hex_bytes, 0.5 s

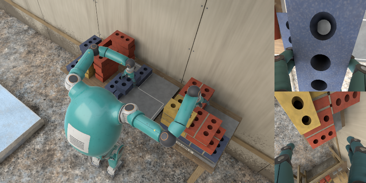R 437 1237 783, 35 93 9, 77 -35 54, 126, tips 0 -75 146, 12 74 147, -12 74 147. L -20 1492 1201, -6 100 4, 80 7 -60, 96, tips 0 60 146, 12 -53 147, -12 -53 147. Base. Camera 1704, 3 80 59, 100 -4 0

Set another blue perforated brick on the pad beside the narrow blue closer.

800800800800800800000800800800800800800800800800820A60A618088117FB5A4800800800800800800800800800800800800
